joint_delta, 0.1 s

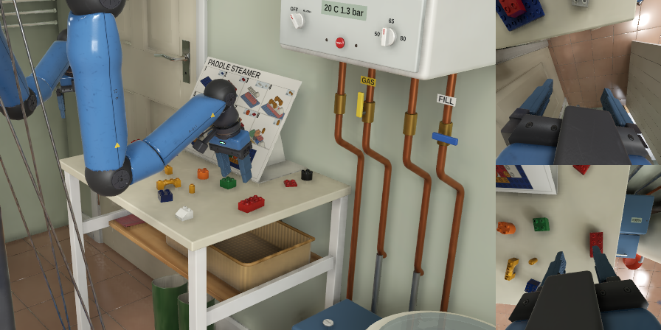R joints 14 -5 124 4 -101 -12, 440 -290 84, 30 -1 -95, -2 -100 0, 53. L joints 20 21 96 1 -112 -145, 536 376 105, 8 1 -100, -81 59 -6, 94. Torso joints 678. Base. Camera -801 -1161 677, 78 52 -35, 57 -82 2

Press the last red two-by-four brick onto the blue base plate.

R554488488500534504500 L500500499499501500500 B500500500
